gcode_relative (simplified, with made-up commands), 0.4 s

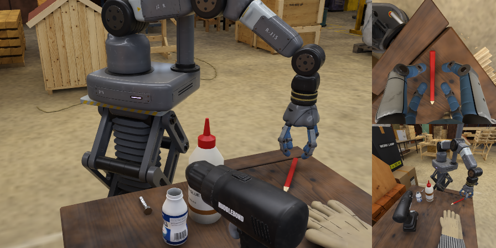R 68 514 50, 0 0 -100, 69 72 0, 42, tips 0 -28 123, 28 0 123, 0 28 123, -28 0 123. Camera 935 594 466, -84 -37 -39, -41 91 0

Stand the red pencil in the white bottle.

G91 G1 X0.6 Y-2.6 Z-20.2 A0.0 B0.0 C-1.0 S42.7
